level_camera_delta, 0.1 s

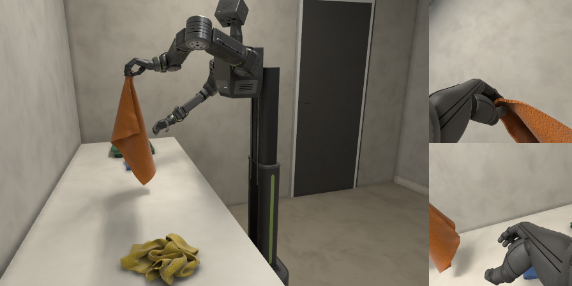R -318 341 1697, 3 49 -87, -100 0 -3, 52, tips 13 7 104, 18 71 105, 3 72 105, -11 72 102, -23 74 92. L -373 20 1325, -67 70 -25, 70 71 8, 0, tips 14 -40 102, 19 -51 106, 5 -47 105, -10 -42 102, -23 -44 92. Base. Camera 1372, 0 24 97, 100 2 0

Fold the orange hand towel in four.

R499503496499497500501t500500500i500500500m500500500r500499500l500499500 L502500502500506500500t504469478i498526488m500511494r500500500 B500500500
